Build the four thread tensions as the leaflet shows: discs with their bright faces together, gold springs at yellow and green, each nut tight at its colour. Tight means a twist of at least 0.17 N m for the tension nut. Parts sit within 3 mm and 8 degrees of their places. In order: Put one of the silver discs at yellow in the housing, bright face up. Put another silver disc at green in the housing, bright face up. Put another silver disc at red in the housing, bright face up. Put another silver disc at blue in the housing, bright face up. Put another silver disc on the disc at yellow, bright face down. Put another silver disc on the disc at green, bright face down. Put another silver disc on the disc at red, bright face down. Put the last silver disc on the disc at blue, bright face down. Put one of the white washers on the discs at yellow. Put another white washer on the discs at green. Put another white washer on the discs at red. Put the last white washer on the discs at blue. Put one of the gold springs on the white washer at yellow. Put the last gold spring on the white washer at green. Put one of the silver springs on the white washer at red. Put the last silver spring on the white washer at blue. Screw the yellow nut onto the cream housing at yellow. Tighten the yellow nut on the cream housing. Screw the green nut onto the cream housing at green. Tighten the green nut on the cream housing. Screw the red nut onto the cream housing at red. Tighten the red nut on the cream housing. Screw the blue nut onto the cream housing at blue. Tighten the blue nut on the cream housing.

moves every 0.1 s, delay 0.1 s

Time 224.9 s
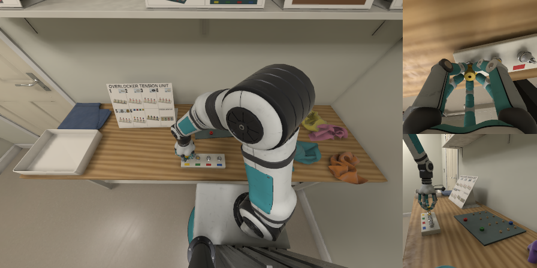C555 R478675338500600500547500412023t500480647i520493647m511515647r489516647l481494647e523534290

R501499499t500505500m496495499r504495499l505502500
Rt500501500i495501500m500499499r501499499l503501500
R501499499500502500500t500502499i497501499m497495498r503496498l504501498
R501500500500518500500t500507496i492503495m493491494r507491494l509503494
R501500500500539501500t500511494i487504492m490486491r510486491l515505491
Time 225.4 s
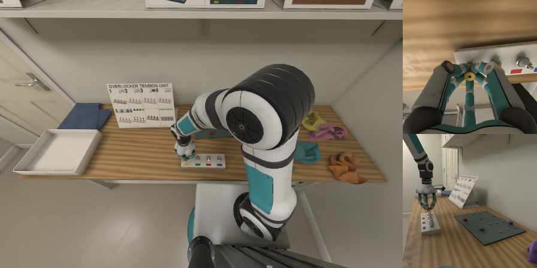C556 R478675338500600500531500405018t500482647i516494647m510514648r490514647l483495647e523534290

R501499499500549501500t500512494i485505491m489485490r510485490l517505491
R501499499500551500500l516504491
R501499500500552500500m489486490
R501499500500552500500i486506492
R501499500500552500500t500511494
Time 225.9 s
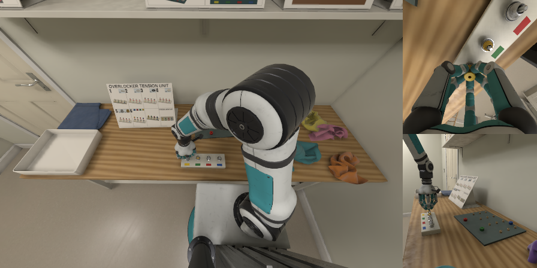C556 R478676338499600500446500416017t500483647i516494646m510513647r491513647l484496647e523534290

R501499500500552500500
R501499499500552500500
R501499499500552500500
R501499499500552500500
R501499499500552500500
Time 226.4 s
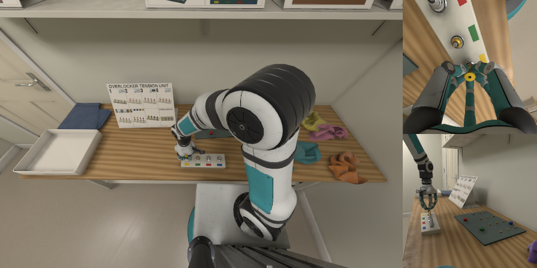C555 R474679335500600500400500498017t500483647i516495646m510513647r491513647l484495647e520537287

R501499499500552500500m488487491l516503491
R501499499500552500500
R501499499500552500500
R501499499500552500500
R501499499500552500500
